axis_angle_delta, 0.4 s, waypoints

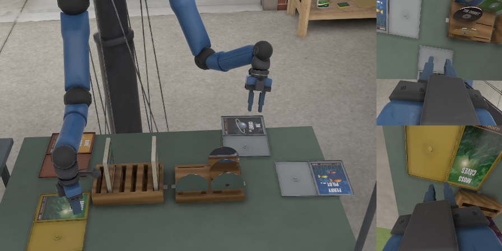R 577 -490 91, 5 -3 -100, -99 9 -5, 24. L 587 264 208, 29 -32 -90, -56 -82 11, 29. Base. Camera 1706 -708 1303, -67 40 -63, 53 85 -2

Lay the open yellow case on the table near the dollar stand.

right position: -5.0 -5.4 -4.4; rotation: 0.09 0.11 -0.99 21.4
left position: 0.0 0.0 0.0
base: 0.0 0.0 0.0
